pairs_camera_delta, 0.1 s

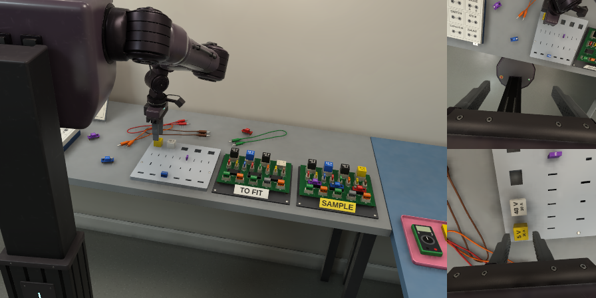R -239 -54 1546, -6 85 52, -18 51 -84, 39. L -332 -266 1176, -6 85 52, 100 8 -1, 110. Base. Camera 824, 6 -85 -52

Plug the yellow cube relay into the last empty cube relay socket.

R: position x=+0 y=+5 z=+3 | L: position x=-1 y=+0 z=+0 rotation rx=+0.0 ry=+0.0 rz=-0.1 | base forward=+0 left=+0 turn_left=+0.0
